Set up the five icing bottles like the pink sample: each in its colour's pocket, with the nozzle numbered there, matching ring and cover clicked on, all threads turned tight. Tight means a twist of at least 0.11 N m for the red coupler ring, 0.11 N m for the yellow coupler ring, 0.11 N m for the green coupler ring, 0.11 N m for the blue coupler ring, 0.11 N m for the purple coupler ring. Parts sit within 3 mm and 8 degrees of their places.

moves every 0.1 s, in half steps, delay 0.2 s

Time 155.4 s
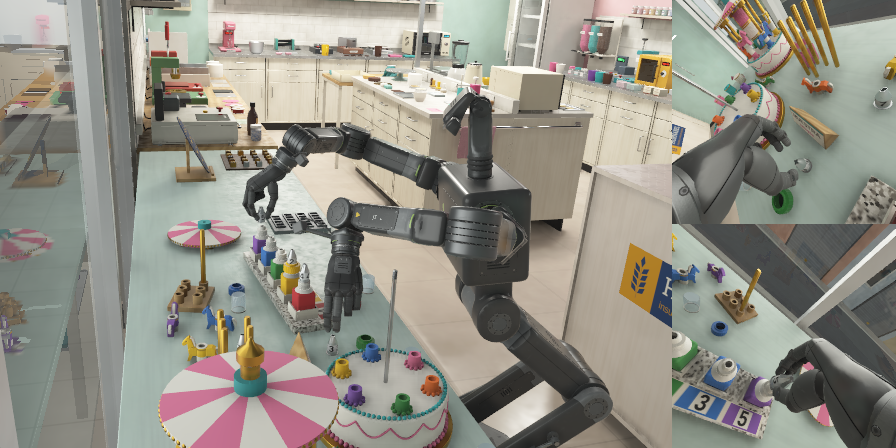C521 R458648653500600500405500468013t515533624i523561625m506561625r490543556l478542551e519612730 L509666541500600500502500600036t515478624i524427625m506428625r490460566l478461559e570603518

hold
Rt501517494i499491497
hold
Rt501518494i498491497m500491496
L501496504
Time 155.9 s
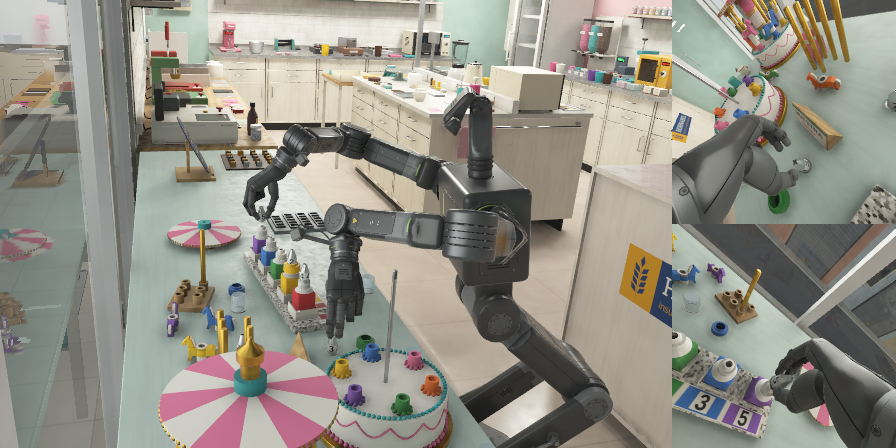C521 R458648653500600500405500468013t515533624i524561625m506561625r490543556l478542551e519612730 L509668541500600500497500600036t515478624i524427625m506428625r490460566l478461559e569605518

R503498503
L501496504
R501498504
hold
hold
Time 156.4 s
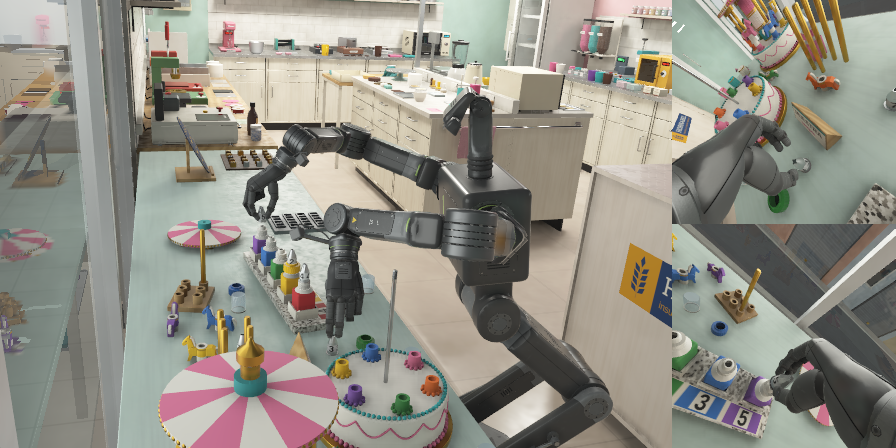C521 R458648653500600500405500468013t515533624i523561625m507561625r490543556l478542551e519612730 L509668541500600500498500600036t515478624i524427625m506428625r490460566l478461559e568604518

R504502505 L501516504t500498500i500502500m500501500
R505504506t502517495i499492498m499492497 L498536507t500497500
R504510507 L499550506t500493499i500504500m500503500r500499498l501499499
R501514504t501515496 L500546503t500497500i500504500m500504500r500499500l501499500
R503518503 L503534503t500497500i500505500m500504500r500500501
R503516500 L503522503t500498500i500505500m500504500l500500501
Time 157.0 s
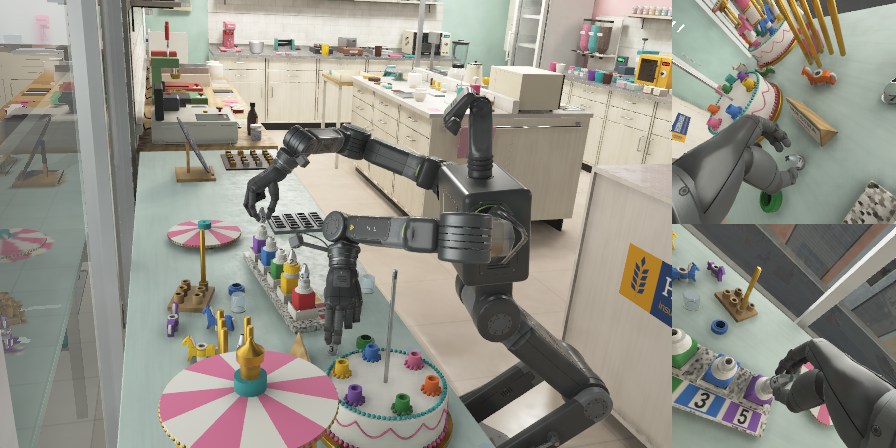C521 R458649654500600500405500468013t515533624i524561625m506561625r490543556l478542551e519613731 L508674542500600500498500600030t515475624i524430625m506429625r490460565l479461559e566606518

R503514503i498493497 Lt500497500i500505500m500504500
R503512503t501511496i499495498m500495497 L501502502t500497500i500505500m500504500
R503510503t500504499i500498499m500498499 Lt500497500i500505500m500504500
Rt500499500i501500500m500501500 Lt500497500i500505500m500504500
Rt500499500i500501500 Lt500501500i500500499m500504500
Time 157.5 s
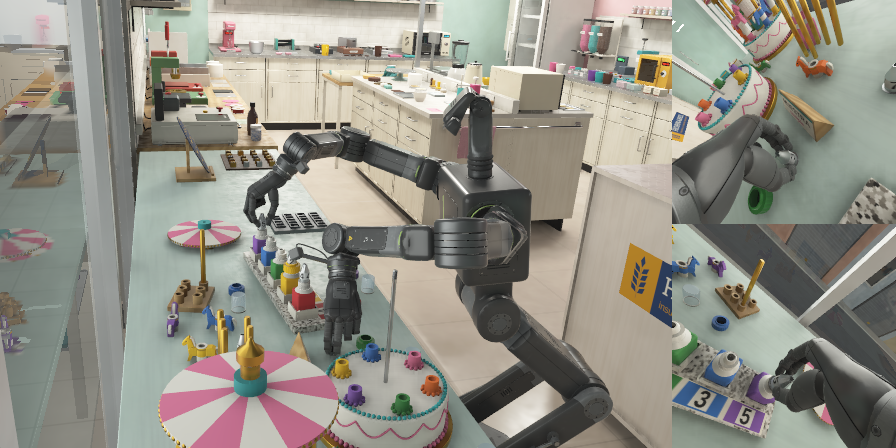C521 R459653654500600500405500468013t515533625i523561625m506561625r490543556l478542551e519615731 L509679542500600500498500600019t515471624i524438625m506436625r490460566l479461560e565609518

R500498503t500498500i500502500m500502500 L501492502i500499499m500504500e500492503
R500472503t500498500i499503500m500503500 L501466502t500495499i499504499m500501499r500500499e505482503
R505442503t500498500i500503500m500503500 L499434506500502500500t501488497i499507499m500502498r500500497l500500497e509474505
R525420518500496500500t500492499i500508500m500508500r500498504l501498502 L490406526500514500500t500492498i499505499m500500499l501500497e505464512
R548428536500490500500t500497499i500503500m500503500l501497503 L480396551500526500500t501492498m500502499r500500497e492454525
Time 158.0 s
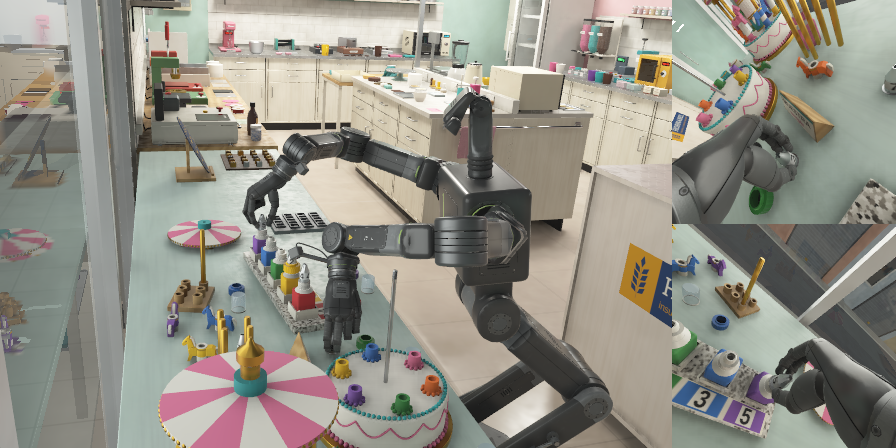C521 R458653654500600500405500468019t515529625i524564625m506564625r490543556l478542551e519614731 L508678542500600500498500600017t515471624i524440625m506440625r490460566l479461560e565607518

R576456561500484500500t500494500i500506500m500506500r500498507l500498505 L470390574498536501500t501491498i499505499m500503499r500500497l501499498e481444537
R598494578500480500500t500497500i500503500m500503500r500500504 L463390587499542498500i499506499m500504499l501500498e477442542
R606522584500480500500t500492500i500508500m500508500r500500504l500499503 L460394593499546498500t502490498i499507498r500500497l500500498e474446547
R606538581500478500500t500497500i500503500m501502500l501500502 L458404594500548500500m500505498r500500497l500500498e474452550
R604544575499478498500t500494500i500506500m500506500r500500502l501500502 L453432603501554502500t502489497l500500498e467462551
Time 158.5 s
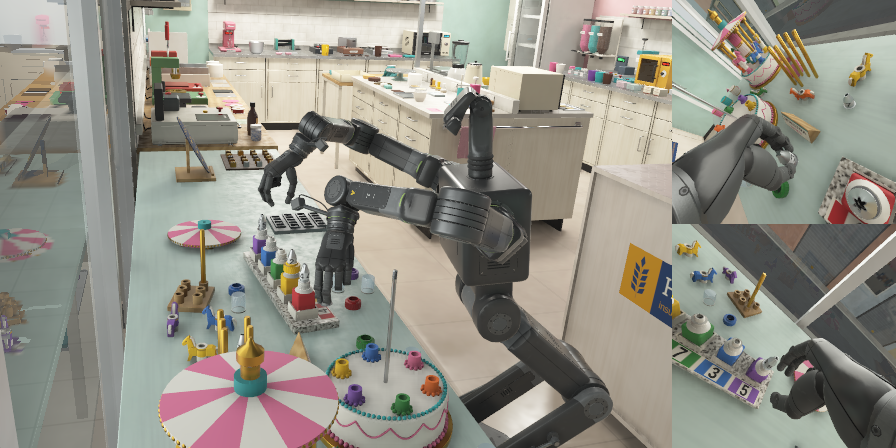C521 R472640664500600500409500459034t515523624i524571625m506572625r490541562l478539556e527610744 L503653554500600500520500598015t515469624i524440626m506439625r490460561l479460555e564596525

R597544570502480499500t500497500i500502500m500502500r500500502 L448458616501560502500t502488497i498507498r500499498l500499498e456474554
R574542553502486499500t500495500i500505500m500505500l500500501 L444482624500564500500t502487496r500499498l500499498e451484556
R546542534502490499500r500499501l500500501 L441496626500566500500t502486496i498508497m500505498e449492558
R523526515 L441502626501568502500r500499499l500499499e448502556
R508510504 L441508624501568502500i499509497e448510553
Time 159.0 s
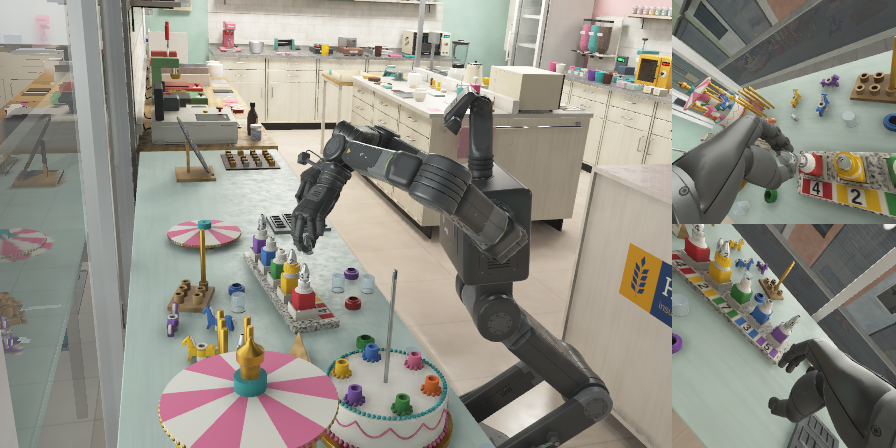C521 R495651682499600500417499445048t515516624i524578625m506578625r490541565l479539559e546620766 L490638582500600500563500578014t515469624i524441626m506440625r490460558l478459552e554587538

L443516622501566502500r499499499e446518555
L443524622501566502500e446524557
L444530621503564500500e446532557
L448532613503560500500r500498499e449536558
L457532590501548502500
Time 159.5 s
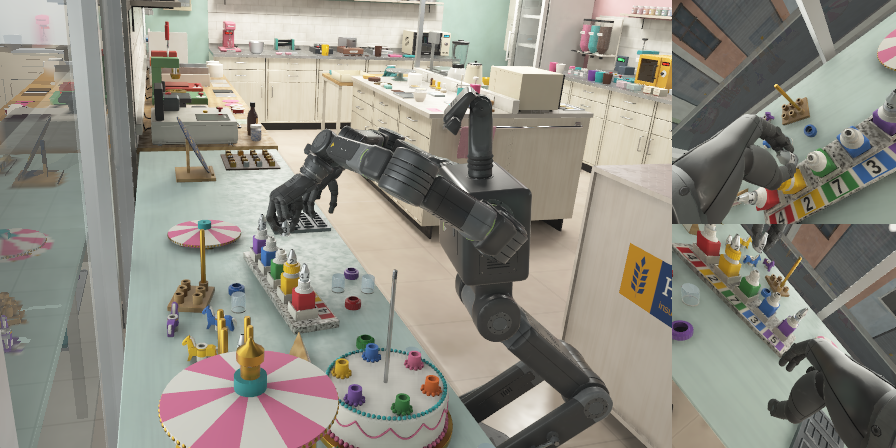C521 R498654683500600500418500443052t515513624i524581625m506581625r490540566l479539559e549621768 L476641613501600499595500531014t515469624i525441626m506439625r490458556l478458551e541589553

L472530560501534502500
L487518529
L496506508503506503500
hold
hold
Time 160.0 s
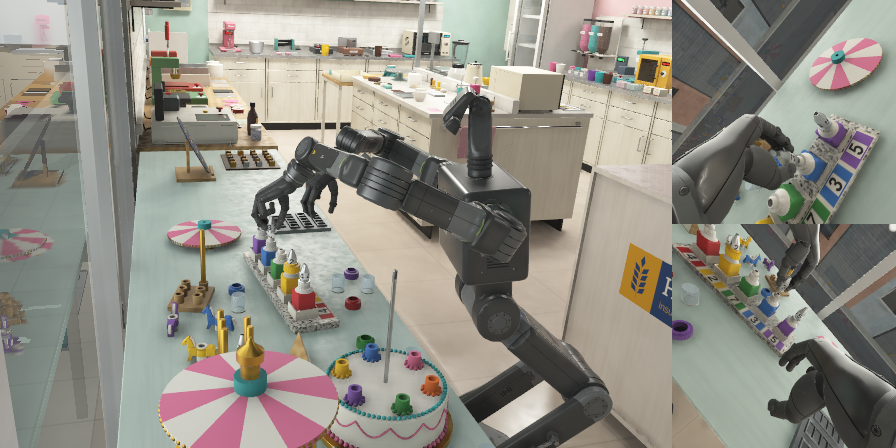C521 R498654684500600500418500443052t515513624i524581625m506581625r490540566l479539559e549621768 L466648633501600499600499495013t515469624i525441626m506439625r490457556l478458551e532596564

hold
hold
hold
R502498496 L502498493
hold
L503498495
